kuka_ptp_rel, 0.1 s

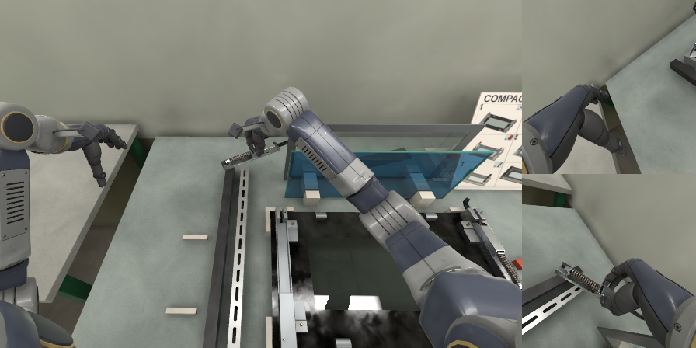R joints 7 56 -50 77 31 -78 19, 593 14 968, 0 0 -100, 90 44 0, 16, tips 15 30 124, 24 61 125, 6 61 125, -10 42 57, -22 41 51. L joints 64 52 -45 106 46 -98 7, 480 357 1037, 0 0 -100, -100 0 0, 96, tips 15 12 123, 21 -106 124, 4 -106 125, -13 -107 122, -28 -104 102. Torso joints 600. Base. Head 0 51. Camera 110 1 1455, 62 0 -78, 0 -100 0

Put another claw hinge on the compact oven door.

R: PTP_REL {A1 2.14, A2 -1.46, A3 -0.52, A4 3.14, A5 4.15, A6 -0.76, A7 -6.66}
R: GRIP(1.6)
R: SET_ring({ring_x 0.4, ring_y 1.7, ring_z -0.8})
